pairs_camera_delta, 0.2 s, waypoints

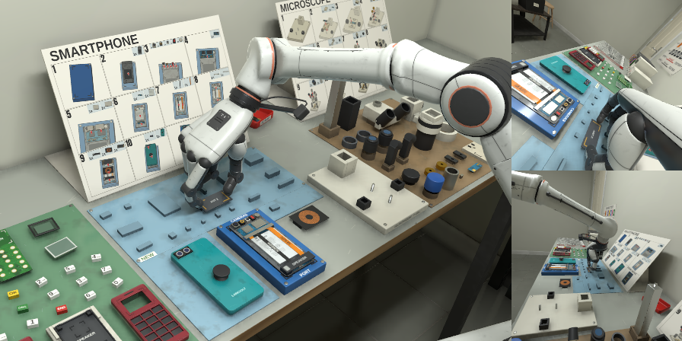R -85 53 1176, -11 82 57, -73 33 -60, 34, tips 22 28 166, 21 104 167, 9 63 92, -14 59 83, -31 58 75. Base. Camera 740, 11 -82 -57

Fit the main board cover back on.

position x=+2 y=-7 z=-7 grip=-4 thumb thumb_x=+0 thumb_y=+3 thumb_z=-1 index index_x=+0 index_y=-1 index_z=+0 middle middle_x=+0 middle_y=+0 middle_z=+0 ring ring_x=-1 ring_y=+2 ring_z=-1 little little_x=+1 little_y=+0 little_z=+0 | base forward=+0 left=+0 turn_left=+0.0
